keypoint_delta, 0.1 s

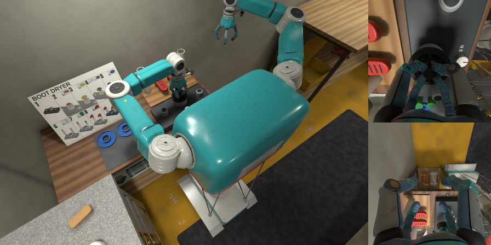R 194 664 956, 0 100 0, -22 0 -98, 60, tips 0 -37 123, 37 0 123, 0 37 123, -37 0 123. L -71 797 681, 0 100 0, 98 0 -19, 16, tips 0 14 122, 14 0 123, 0 -16 122, -16 0 122. Base. Camera 914, -5 85 53, 100 6 0

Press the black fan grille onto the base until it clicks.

R500501501499499500499499500t500500500i500500501m500500501r500500501 L500512501485501500514501495t500478485i468500476m500532476r531500478 B500500500
